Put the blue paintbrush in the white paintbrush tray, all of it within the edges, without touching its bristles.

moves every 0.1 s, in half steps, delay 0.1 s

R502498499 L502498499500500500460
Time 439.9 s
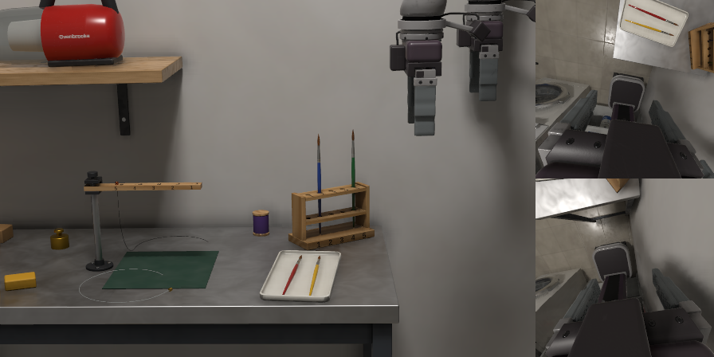C514 R592561640500600500507500600094e618439639 L554563575500600500507500600094e591448562

L498502505501502504460
L493508515504506511460
L488516526508510521480
L483522536510512528500
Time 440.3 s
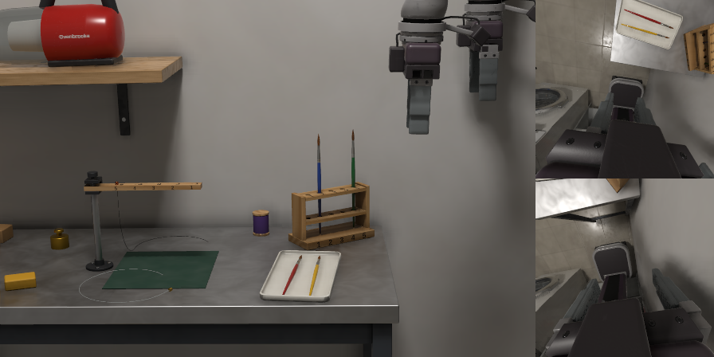C514 R592561640500600500507500600094e618439639 L553565577495600502509499600034e591448563

L477524542512514534500
L475526548513516536500
L475526548514516538500
L477526549516514537500
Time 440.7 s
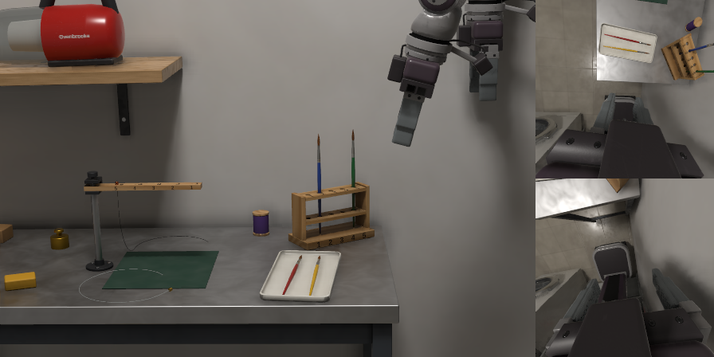C514 R592561640500600500507500600094e618439639 L548570586474596511521494598034e591452566

L477524549514514538500
L477522549516514537500
L477524547516514537500
L477524549516514537500
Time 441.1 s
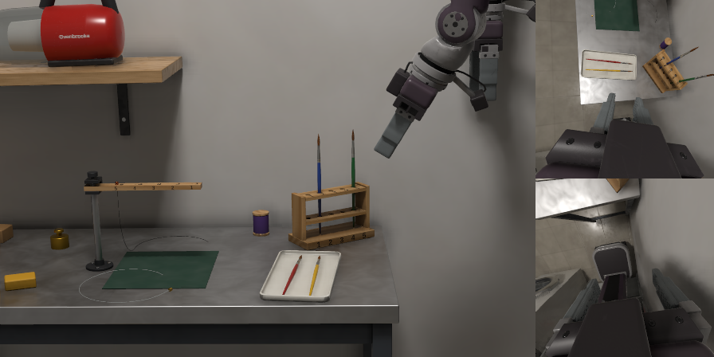C514 R592561640500600500507500600094e618439639 L542577597450582526534491594034e589462573

L479522546516514537500
L479522548517514536500
L479522548519514536500
L481520547519516534500
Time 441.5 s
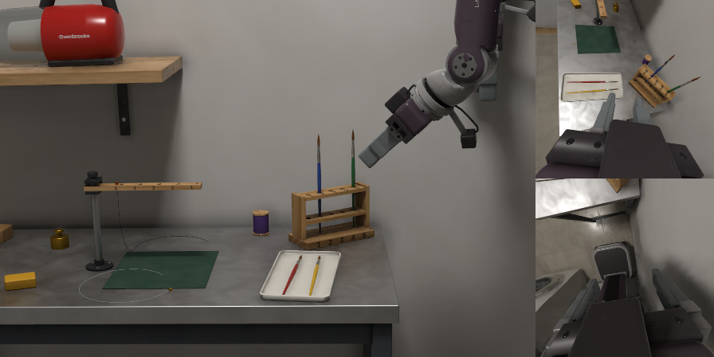C514 R592561640500600500507500600094e618439639 L537581606436567538543490590034e588473576

L484520544520518531500
L484518544522520530500
L484518544522522530500
L486518543520522531500
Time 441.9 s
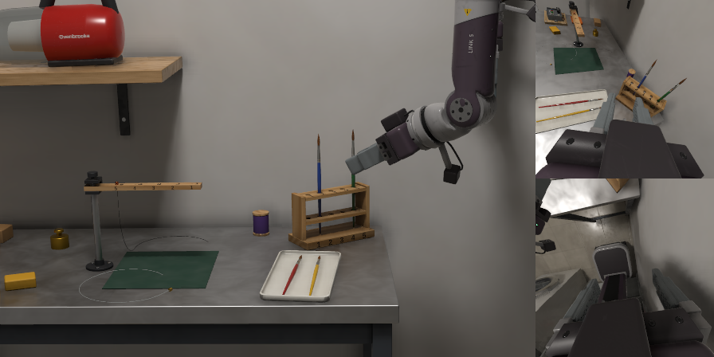C514 R592561640500600500507500600094e618439639 L533586616430545555557489582034e585489578

L488518543520520531500
L488518543520520531500
L487516541520520531500
L489518540518518532500
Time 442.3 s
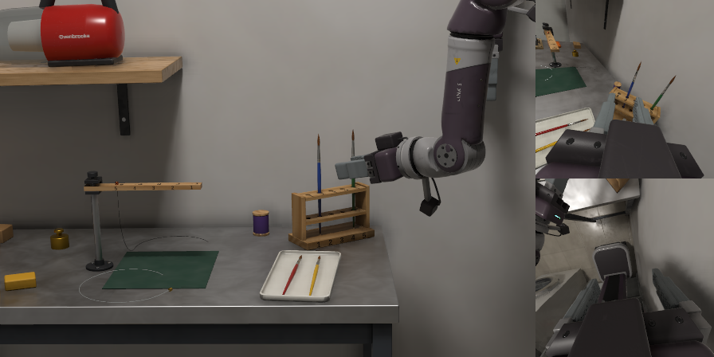C514 R592561640500600500507500600094e618439639 L530590625431522570570493571034e584508578

L491516535515512529500
L493512528513508523500
L497506516508504516500
hold
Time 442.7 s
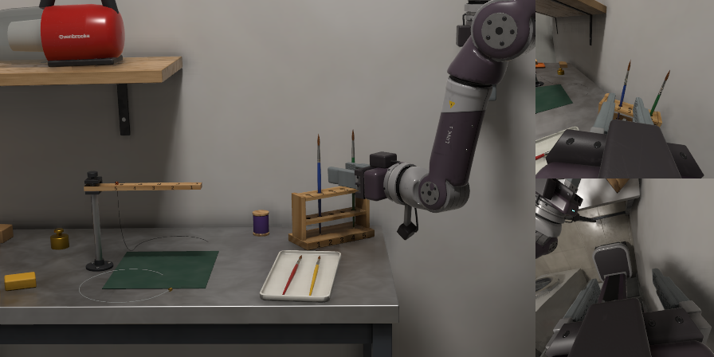C514 R592561640500600500507500600094e618439639 L528593633435502576576499565034e586526576

hold
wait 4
L501496497
hold
hold
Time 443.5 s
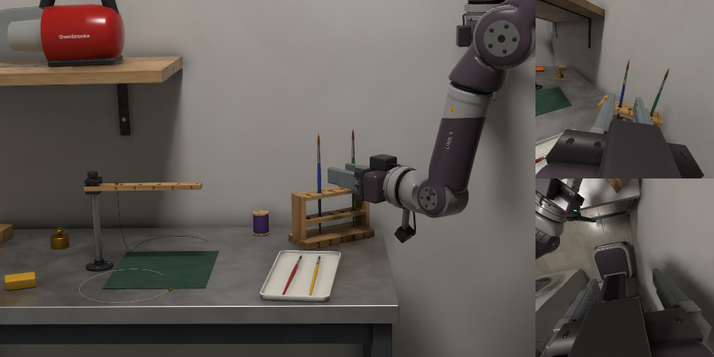C514 R592561640500600500507500600094e618439639 L528593633435500576576500565034e587529576

L502500499500500500490
L495504504
L489508510
L478512523
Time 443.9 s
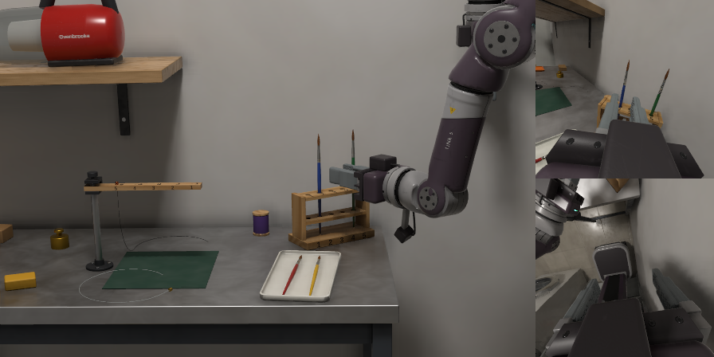C514 R592561640500600500507500600094e618439639 L527594633435500576576500565024e587530576

L469510531
L472504529
L479500525
L487498517
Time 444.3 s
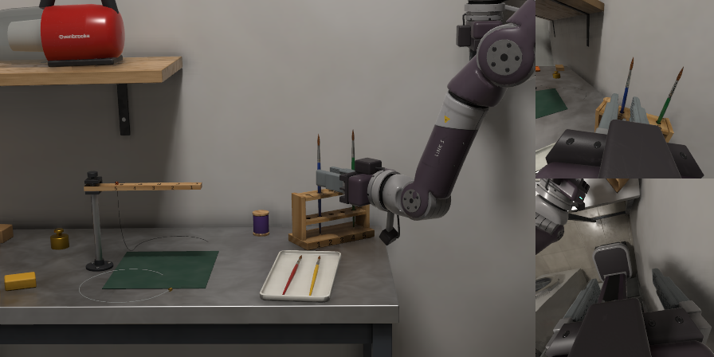C514 R592561640500600500507500600094e618439639 L521596639435500576576500565024e589536577

L493498511
hold
hold
hold
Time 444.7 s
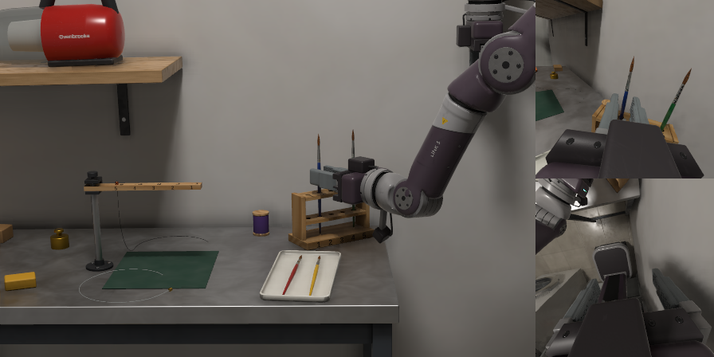C514 R592561640500600500507500600094e618439639 L519596642435500576576500565024e590539577

hold
L502498499500500500476
hold
hold
hold
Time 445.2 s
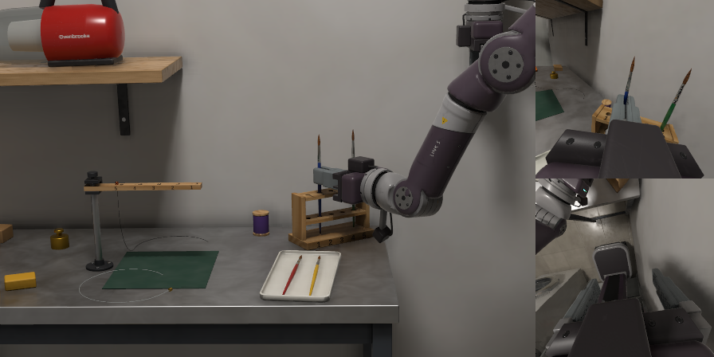C514 R592561640500600500507500600094e618439639 L519596642435500576576500565005e590539577

hold
hold
L501486497
L501470497
L500444500
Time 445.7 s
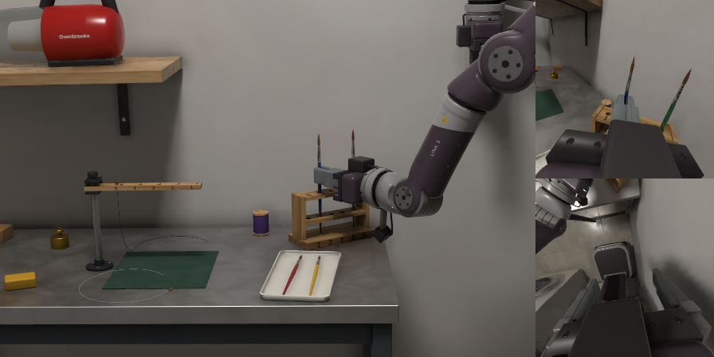C514 R592561640500600500507500600094e618439639 L519595641435500576576500565004e589537578

L502420499
L502400499
L502394499
L501410496498500501500
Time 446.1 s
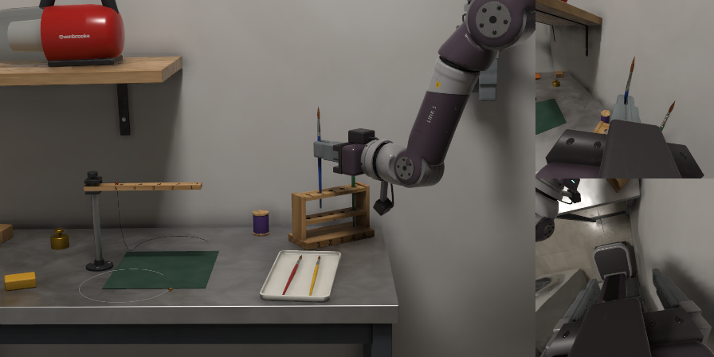C514 R592561640500600500507500600094e618439639 L519581641435501576576500565004e585519580

L500434489492500501500
L499462481481498501500
L500484477472496500500
L500498472466492500500
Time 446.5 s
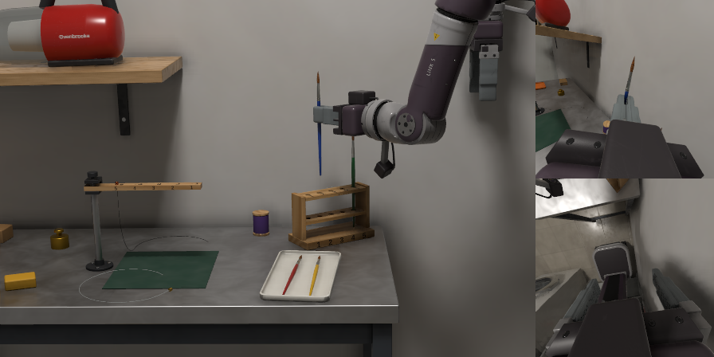C514 R592561640500600500507500600094e618439639 L519567639435506575576505565004e583501580

L500504470461492499500
L501510468459492498500
L502514465459492498500
L502518463460492495500
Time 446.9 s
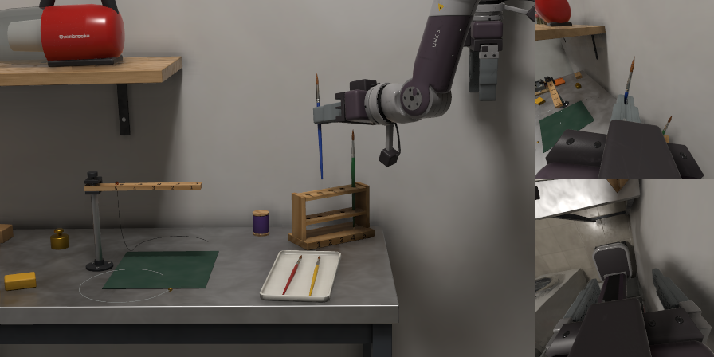C514 R592561640500600500507500600094e618439639 L519568633431525568572522565004e584490579

L501520461460494495500
L502522459457496494500
L503524456457498494500
L503526456459500494500
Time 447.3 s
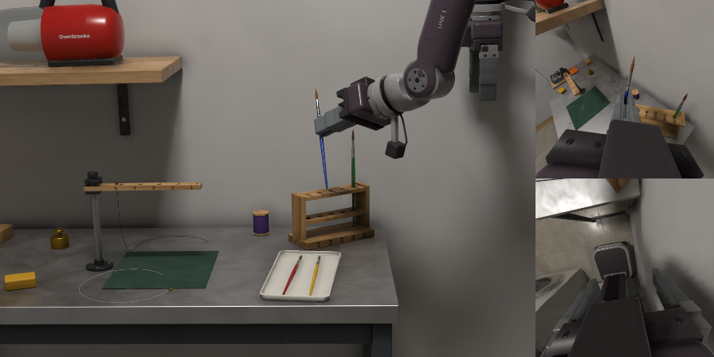C514 R592561640500600500507500600094e618439639 L519573626430545555571538559004e585483579

L504530458461500491500
L504532458462504490500
L506536457462508488500
L506538457463512486500
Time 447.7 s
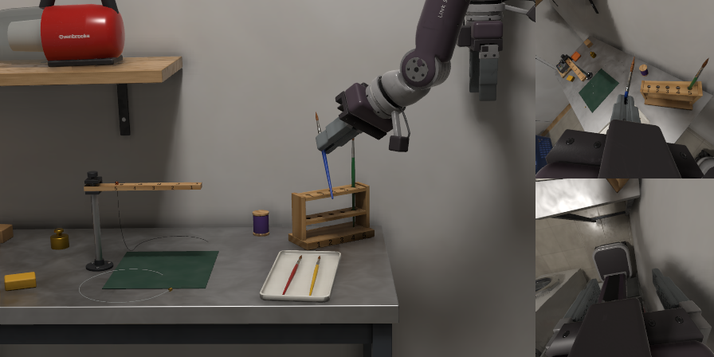C514 R592561640500600500507500600094e618439639 L520580616434564539575550544004e584480578

L506538457467514484500
L508542459468516482500
L507542461468518482500
L507546461470518481500
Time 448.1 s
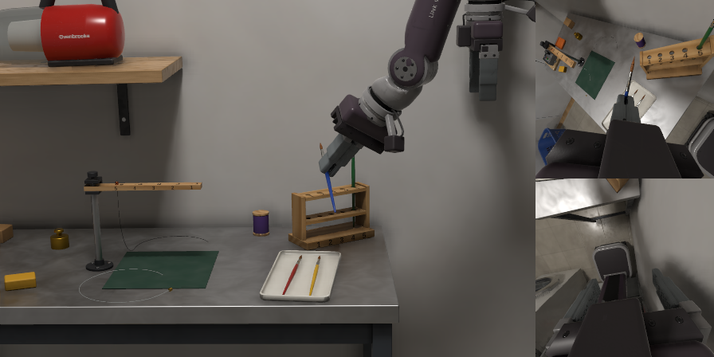C514 R592561640500600500507500600094e618439639 L520588609445578530583549525004e582481576

L507544468474520480500
Re496500501 L508544469474520480500e498542490
L506542470472518482500
L507546472472518482500
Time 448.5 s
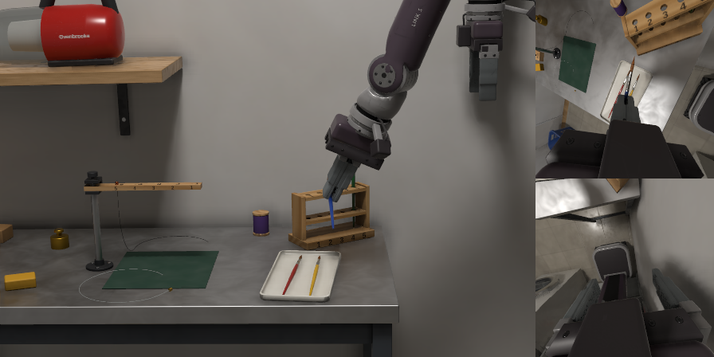C514 R592561640500600500507500600094e618439639 L522598602460590519592540503004e580487575

L506550475473518484500
L504552482481514488500
L502546489489508493500
L504528494495504498500
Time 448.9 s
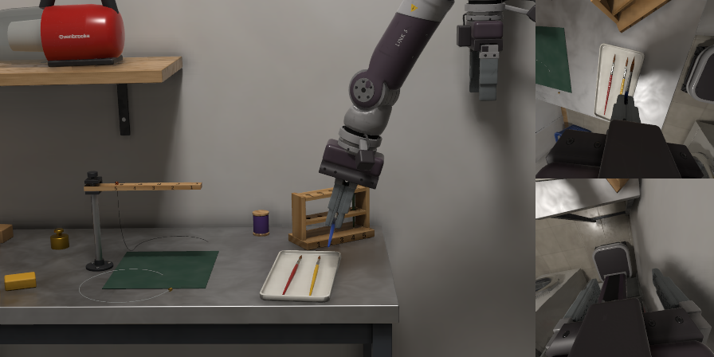C514 R592561640500600500507500600094e618439639 L523608597473596506595528485004e578498575

L504508499
hold
L502498499
hold
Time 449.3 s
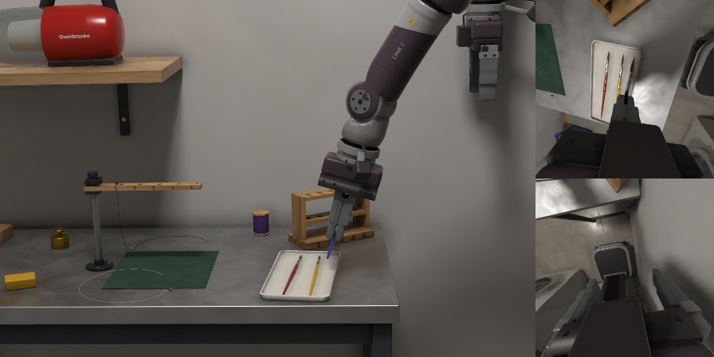C514 R592561640500600500507500600094e618439639 L523612596474596504595526483004e578502575

L499506498
L497514497
L494528496500498500500
L490538497
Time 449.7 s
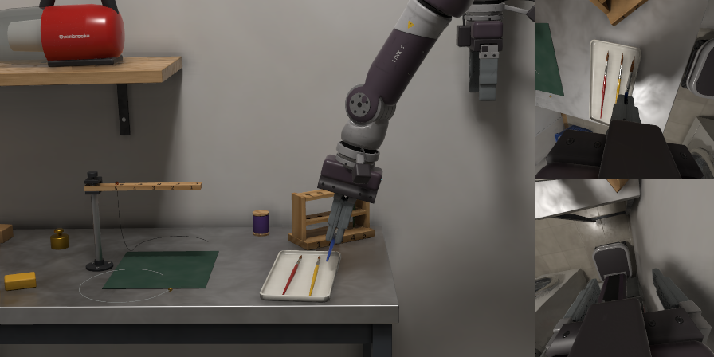C514 R592561640500600500507500600094e618439639 L522614596474597504595526483004e577506575

L491544499
L492542501
L494532500
L496522499
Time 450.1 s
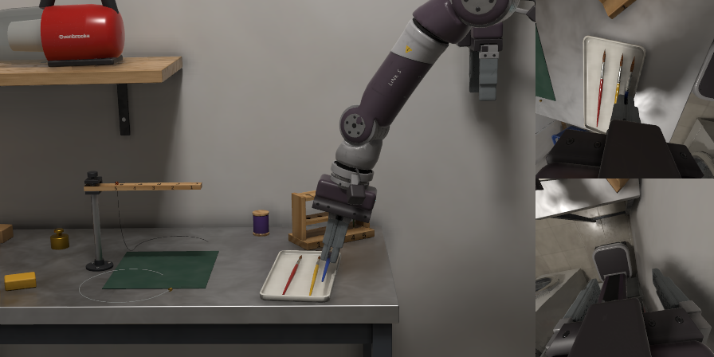C514 R592561640500600500507500600094e618439639 L520623596475597504595525484004e578515575

L496512501
L498506501
L500502500
hold
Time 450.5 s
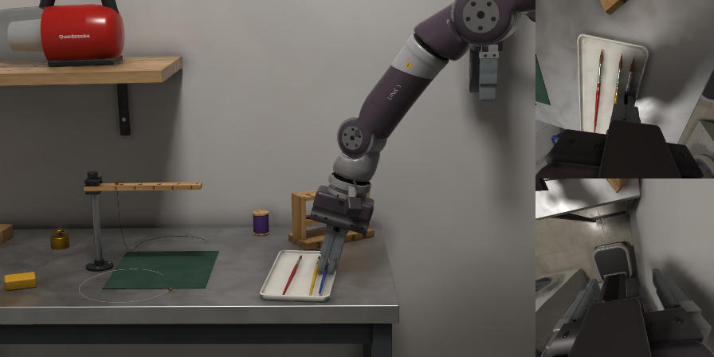C514 R592561640500600500507500600094e618439639 L519626596474597504595526484004e578520574

hold
L502498499500500500510
L502498499500500500508
hold
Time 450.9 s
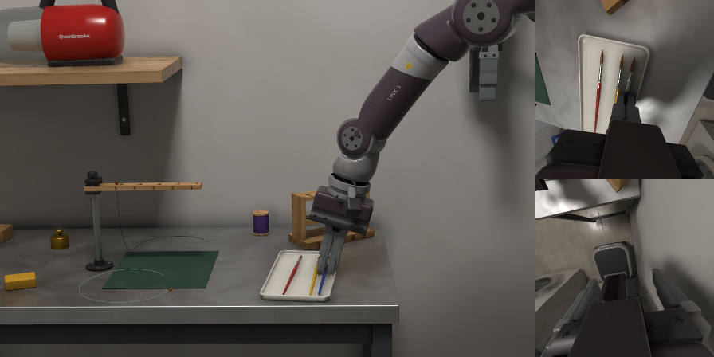C514 R592561640500600500507500600094e618439639 L519626596474597504595526484012e578520574

L503500497
hold
L506494498
L506488498
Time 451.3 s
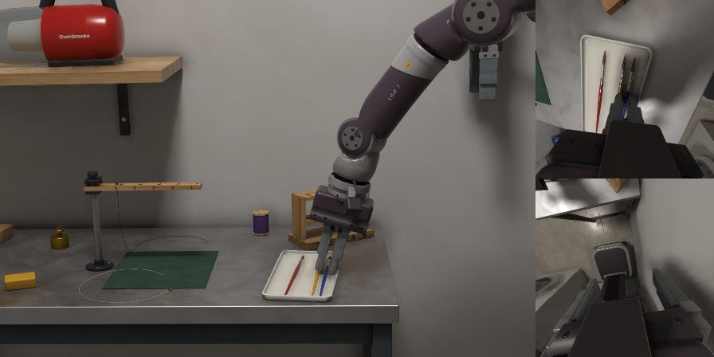C514 R592561640500600500507500600094e618439639 L519626596474597504595526484012e578520574

L508472497
L512458498
L516440496
L520428497500500500540
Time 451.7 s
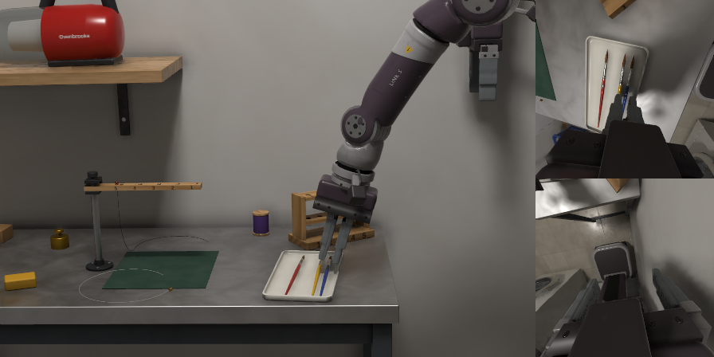C514 R592561640500600500507500600094e618439639 L521618596474596504595526484012e577509575

L524420496499500498540
L524420496499500498540
L518432496499500498540
L514452497499500498530
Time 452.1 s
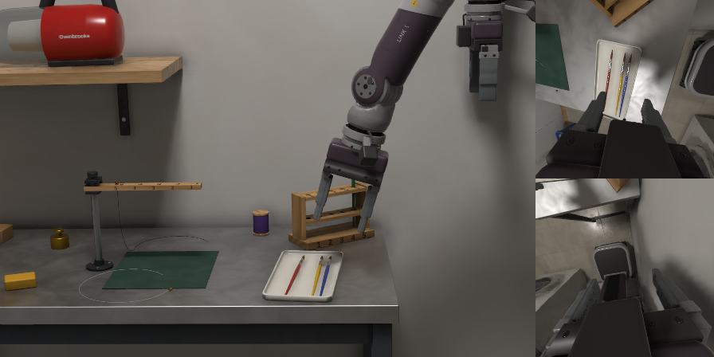C514 R592561640500600500507500600094e618439639 L525603595474596504595527484092e579492575

L508476497
hold
L501498497500500500500
hold
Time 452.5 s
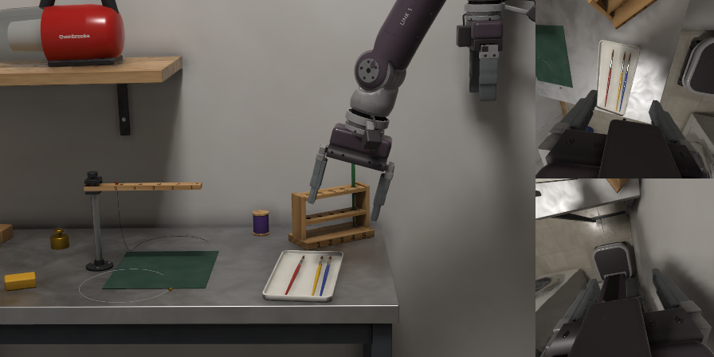C514 R592561640500600500507500600094e618439639 L526600595475597504595526484094e579489575

hold
hold
hold
hold
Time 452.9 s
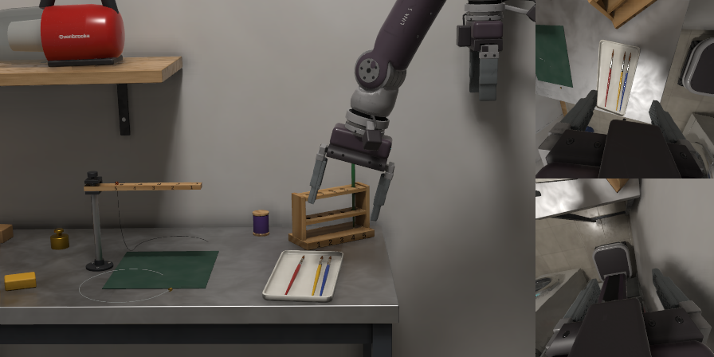C514 R592561640500600500507500600094e618439639 L526600595474597504595526484094e580489575

hold
hold
hold
hold
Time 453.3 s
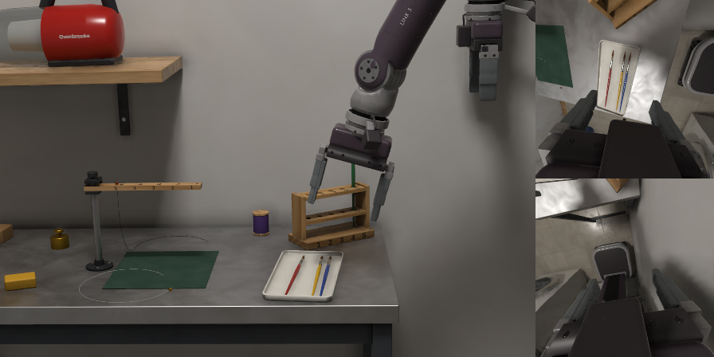C514 R592561640500600500507500600094e618439639 L526600595474597504595526484094e579489575

done
